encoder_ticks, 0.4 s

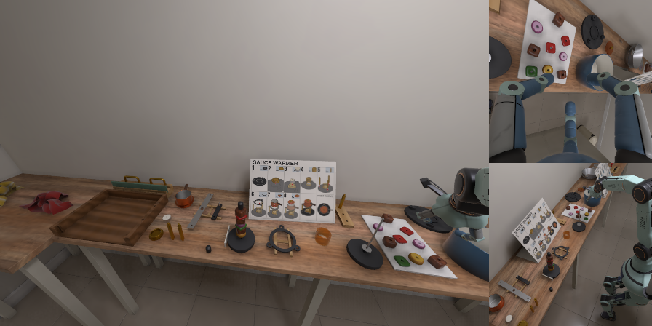R joints 41 6 102 -8 27 77, 420 -402 246, 37 -51 -78, -41 -84 35, 57, tips 0 -37 147, 32 18 147, -32 18 147. Torso joints 221. Base. Camera 67 210 636, 88 0 -47, 0 -100 0
2513,2119,3205,1959,2356,2929,57,0,-37,147,32,18,147,-32,18,147,221,0,0,2048

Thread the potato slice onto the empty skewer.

2515,2114,3199,1974,2359,2918,57,0,-37,147,31,19,147,-31,19,147,180,0,0,2048
